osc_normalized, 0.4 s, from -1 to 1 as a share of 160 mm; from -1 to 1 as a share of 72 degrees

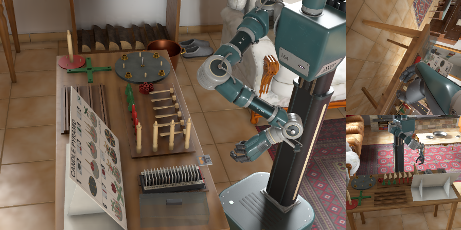R 321 28 46, 12 -84 -53, 87 34 -34, 27, tips 15 26 125, 24 68 126, 6 68 125, -10 40 66, -22 39 60. Base. Camera 1256 806 1155, -49 -61 -63, -80 59 5

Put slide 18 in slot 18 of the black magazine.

[0.047, -0.040, -0.030, -0.207, 0.159, 0.297, 0.50, 0.000, 0.009, 0.000, 0.000, -0.001, 0.000, 0.000, -0.004, 0.000, 0.000, 0.000, 0.002, 0.004, 0.000, 0.000, 0.000, 0.000, 0.000]
